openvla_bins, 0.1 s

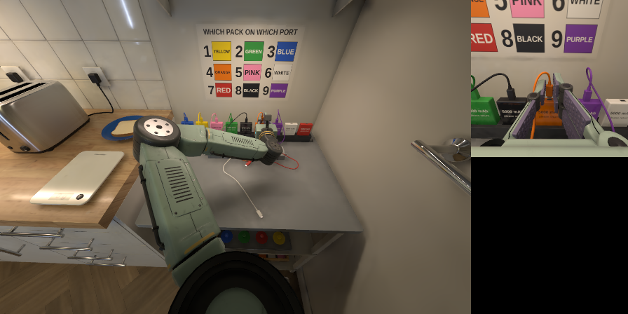R 128 -182 740, 2 -68 73, 100 1 -2, 12. Base. Head 1 45. Camera 529, 0 -71 -70

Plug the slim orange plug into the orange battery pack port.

128 129 129 128 128 128 0 128 128 128 128 128
